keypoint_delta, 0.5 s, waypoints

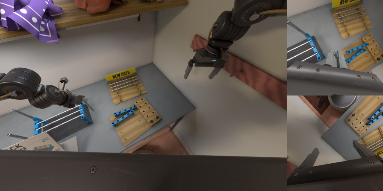R 265 333 345, 0 100 0, -100 0 2, 110. L -358 493 313, 7 87 49, 99 0 -15, 11. Base. Head 1 54. Camera 773, 0 82 57, 100 0 0

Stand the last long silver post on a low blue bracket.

R500500499499500501499500501 L445507474490500501511500498 B500500500
